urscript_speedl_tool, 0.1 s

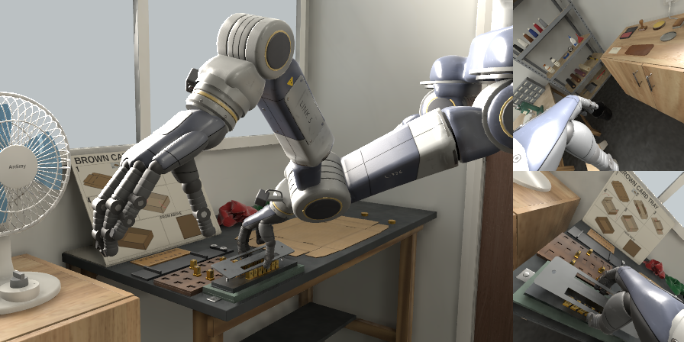R 4 354 1113, -2 100 2, -73 -3 68, 41, tips 14 19 125, 23 77 125, 6 72 124, -10 43 56, -22 42 51. L -106 143 541, 0 100 0, 85 0 52, 96, tips 15 12 123, 21 -106 124, 4 -106 125, -13 -107 122, -28 -104 102. Base. Camera 406, 0 13 99, 100 -1 0

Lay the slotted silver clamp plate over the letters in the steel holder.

speedl(in_tool([0.005, 0.005, 0.007, -0.16, 0.01, 0.06]), a=5) # right
rq_move(186) # right
set_thumb([0.013, -0.038, 0.003]) # right
set_index([0.000, 0.024, 0.000]) # right
set_middle([0.000, 0.000, 0.000]) # right
set_ring([0.000, 0.000, 0.000]) # right
set_little([0.000, 0.000, 0.000]) # right
speedl(in_tool([0.000, 0.000, 0.000, 0.00, 0.00, 0.00]), a=5) # left
rq_move(0) # left
set_thumb([0.000, 0.000, 0.000]) # left
set_index([0.000, 0.000, 0.000]) # left
set_middle([0.000, 0.000, 0.000]) # left
set_ring([0.000, 0.000, 0.000]) # left
set_little([0.000, 0.000, 0.000]) # left
set_base([0.000, 0.000, 0.00])
